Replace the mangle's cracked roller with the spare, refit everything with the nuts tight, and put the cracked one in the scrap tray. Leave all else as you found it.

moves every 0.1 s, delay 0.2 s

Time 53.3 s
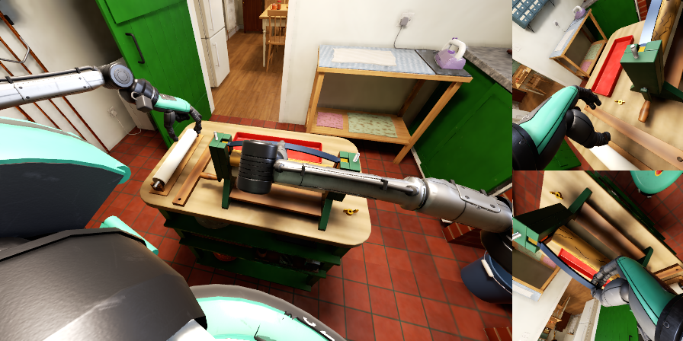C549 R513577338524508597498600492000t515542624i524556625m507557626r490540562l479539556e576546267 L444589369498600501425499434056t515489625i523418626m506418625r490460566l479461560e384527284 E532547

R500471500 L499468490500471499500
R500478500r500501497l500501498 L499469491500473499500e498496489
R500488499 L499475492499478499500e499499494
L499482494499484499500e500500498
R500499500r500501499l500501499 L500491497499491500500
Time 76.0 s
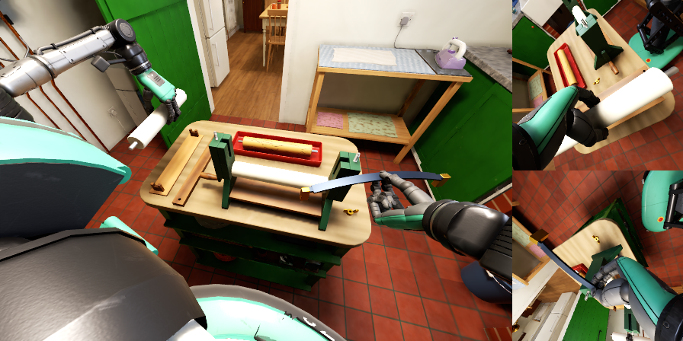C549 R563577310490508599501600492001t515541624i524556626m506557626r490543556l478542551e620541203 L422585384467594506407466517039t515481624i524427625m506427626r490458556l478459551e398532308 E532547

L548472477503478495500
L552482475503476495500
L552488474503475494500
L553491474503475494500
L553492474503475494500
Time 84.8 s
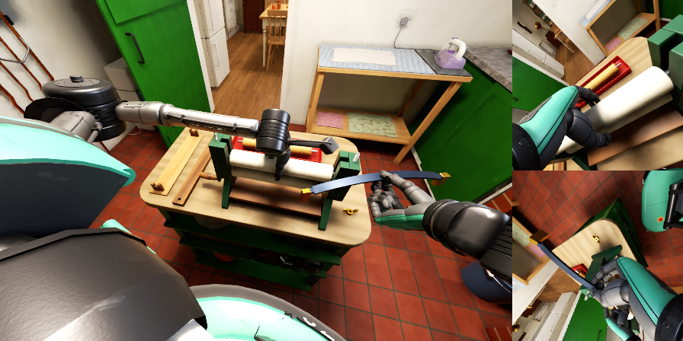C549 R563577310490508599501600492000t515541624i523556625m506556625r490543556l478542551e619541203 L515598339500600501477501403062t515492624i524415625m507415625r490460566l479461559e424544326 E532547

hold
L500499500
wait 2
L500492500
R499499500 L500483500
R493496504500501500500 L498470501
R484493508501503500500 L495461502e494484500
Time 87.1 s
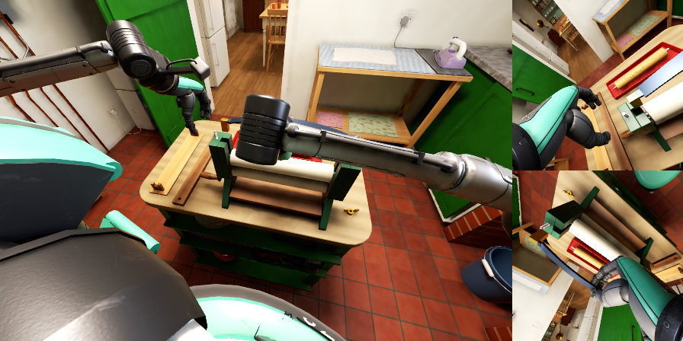C549 R515562338527505596497600496000t515540624i523556625m506556625r490543556l478542551e577541267 L458571358500600500476500403056t515489624i524418625m507418625r490460566l479461560e384526283 E532547

L477496507
L488499503
hold
L500500500
hold
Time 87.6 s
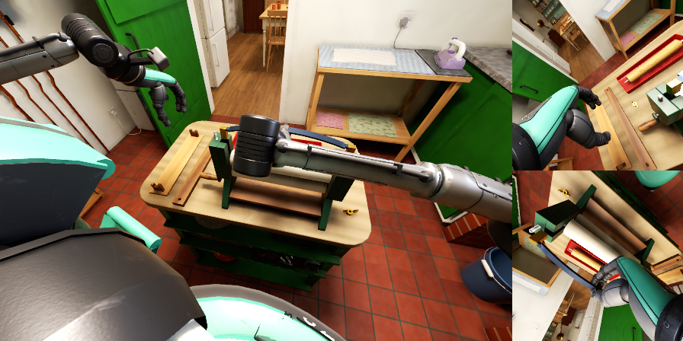C549 R514567339527504596497600496000t515540624i523556625m506556625r490543556l478542551e576543267 L443569363500600500475500403056t515489624i524418625m507418625r490460566l479461560e381527275 E532547

R500499499
hold
hold
hold
R499502500
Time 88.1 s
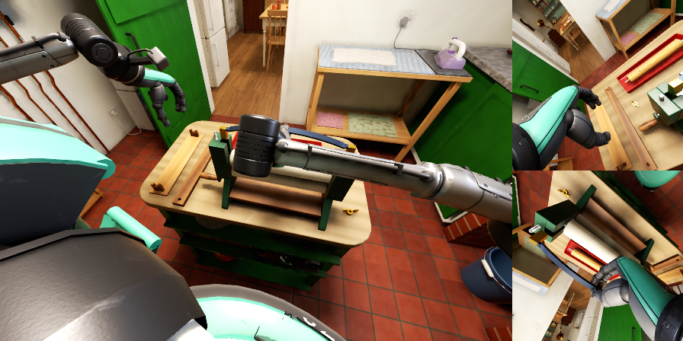C549 R514567338527504596497600496000t515540624i523556625m506556625r490543556l478542551e576543267 L443569363500600500475500403056t515489624i524418625m507418625r490460566l479461560e381527275 E532547

R498504501
R498504500
R499501500
hold
hold
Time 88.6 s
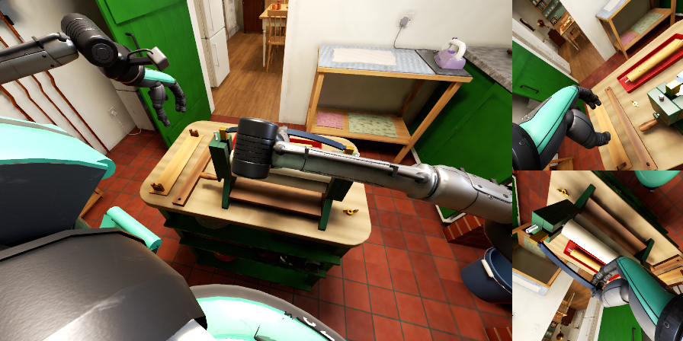C549 R513568339527504596497600496000t515540624i523556625m506556625r490543556l478542551e576544268 L443569363500600500475500403056t515489624i524418625m507418625r490460566l479461560e381527275 E532547

hold
hold
hold
Rm500496499
R501498499
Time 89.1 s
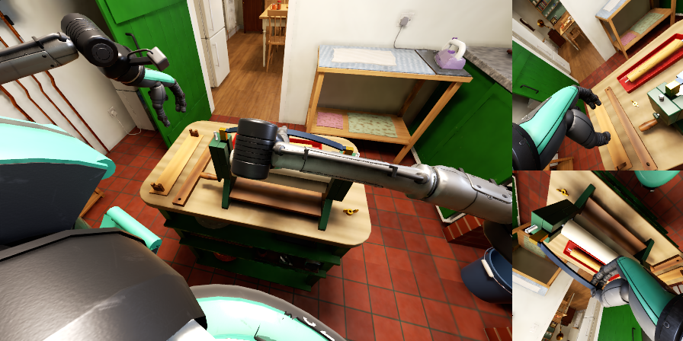C549 R513568339527504596497600496000t515540624i523556625m506556625r490543556l478542551e576544268 L443569363500600500475500403056t515489624i524418625m507418625r490460566l479461560e381527275 E532547

hold
hold
hold
R499503499
R499507499501499500500
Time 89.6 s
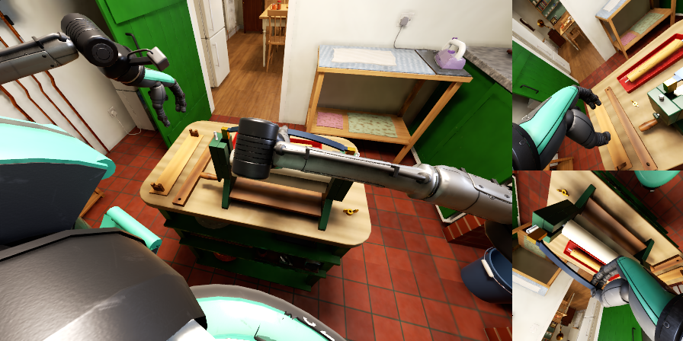C549 R513568339527504596497600496001t515541624i523556625m507557626r490543556l478542551e576543267 L443569363500600500475500403056t515489624i524418625m507418625r490460566l479461560e381527275 E532547

R500509499
R501508499
R501507500i500498499
Rm500499499
R500504500t501512497m500499499
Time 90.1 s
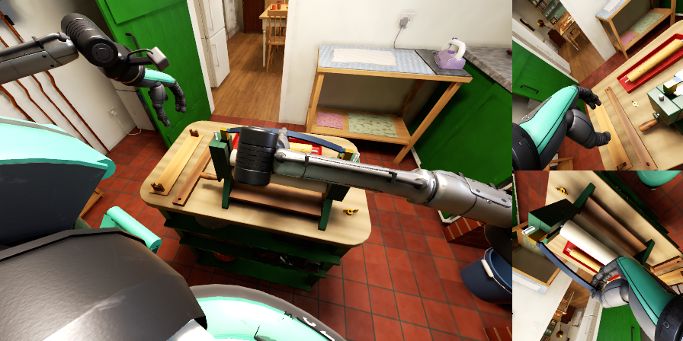C549 R513570339526503597497600498001t515538624i523554625m506554625r490543556l478542551e576545267 L443569363500600500475500403056t515489624i524418625m507418625r490460566l479461560e381527275 E532547

Rt501510497i499498499
Rt500507498i499494498m499496498
Rt500506498
hold
hold
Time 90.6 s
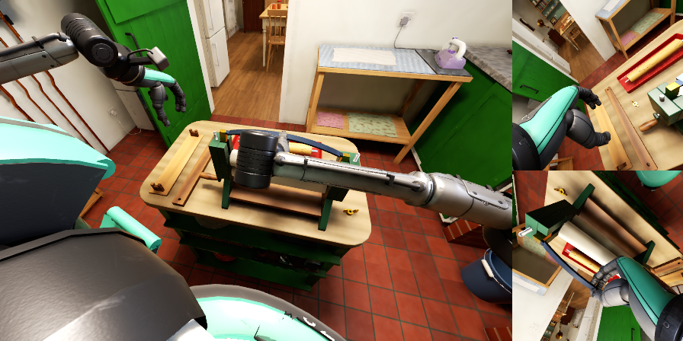C549 R513572338526504597497600497000t515540624i523556625m506555625r490543556l478542551e576545267 L443569363500600500475500403056t515489624i524418625m507418625r490460566l479461560e381527274 E532547

hold
R500496500
R500492500
R500488500
R500487499
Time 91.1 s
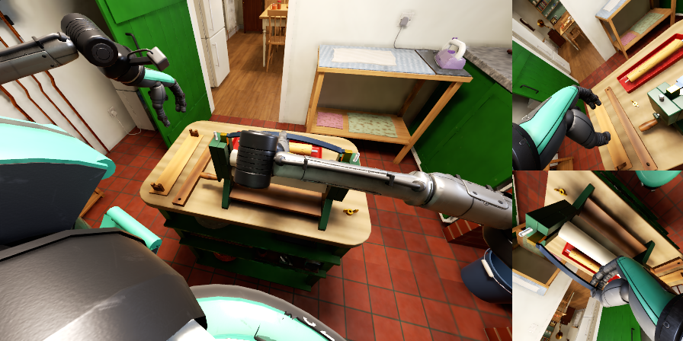C549 R513572338526504597497600497000t515540624i524554625m506555625r490543556l478542551e576545267 L443569363500600500475500403056t515489624i524418625m507418625r490460566l479461560e381527275 E532547

R501488499500500500500
R501490500
R501493500
hold
hold
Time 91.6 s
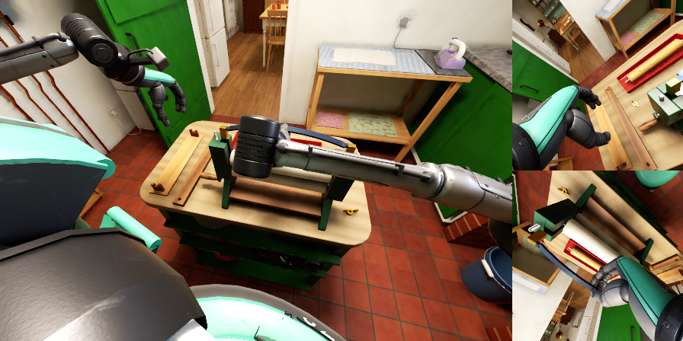C549 R513566338526504597497600497000t515540624i524554625m506555625r490543556l478542551e576543267 L443569363500600500475500403056t515489624i524418625m507418625r490460566l479461560e381527275 E532547

Rt501506498m500494497
hold
hold
R499501500
R499503500501500500500
